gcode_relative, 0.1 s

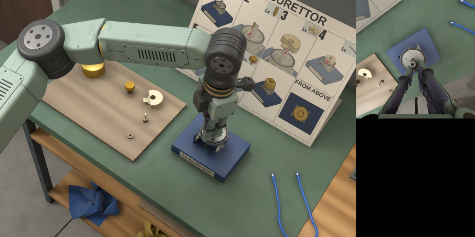R 605 -421 109, 0 1 -100, -76 -65 -1, 12. Base. Camera -55 -486 1014, 59 12 -80, 29 -96 6

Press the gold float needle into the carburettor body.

G91 G1 X-0.7 Y0.0 Z4.2
